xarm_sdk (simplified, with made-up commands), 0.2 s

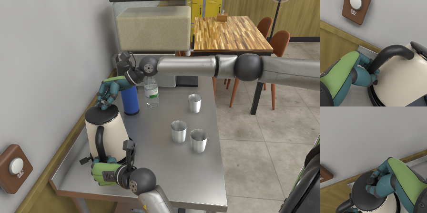R 707 220 1084, -14 76 -63, 99 16 -2, 10, tips 17 25 125, 16 57 126, 6 43 75, -10 40 66, -22 40 60. L 605 293 947, 81 -40 -43, -44 -90 -1, 0, tips 16 -43 122, 25 -51 125, 5 -48 122, -10 -40 61, -21 -39 55. Camera 85 456 1515, 63 -51 -58, -66 -75 -5
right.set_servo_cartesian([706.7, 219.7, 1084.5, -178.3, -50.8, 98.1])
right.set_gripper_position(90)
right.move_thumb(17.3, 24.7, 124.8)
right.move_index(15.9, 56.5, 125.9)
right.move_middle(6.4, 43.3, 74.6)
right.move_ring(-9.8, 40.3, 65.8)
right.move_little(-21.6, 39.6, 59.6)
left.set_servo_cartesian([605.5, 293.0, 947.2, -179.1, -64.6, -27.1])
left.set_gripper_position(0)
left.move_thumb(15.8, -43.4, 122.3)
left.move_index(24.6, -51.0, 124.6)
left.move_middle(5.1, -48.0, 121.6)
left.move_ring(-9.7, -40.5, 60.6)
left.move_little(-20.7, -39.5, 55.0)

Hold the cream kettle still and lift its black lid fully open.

right.set_servo_cartesian([710.0, 216.9, 1089.5, -178.5, -50.8, 98.3])
right.set_gripper_position(0)
right.move_thumb(19.3, 59.7, 111.7)
right.move_index(21.9, 28.5, 110.9)
right.move_middle(6.4, 43.3, 71.6)
right.move_ring(-9.8, 40.3, 62.8)
right.move_little(-20.6, 39.6, 56.6)
left.set_servo_cartesian([603.7, 293.7, 945.1, -178.8, -64.4, -27.6])
left.move_thumb(19.7, -74.8, 104.6)
left.move_index(18.6, -33.8, 116.3)
left.move_middle(5.0, -36.2, 114.2)
left.move_ring(-9.7, -40.5, 58.4)
left.move_little(-20.8, -39.2, 53.6)
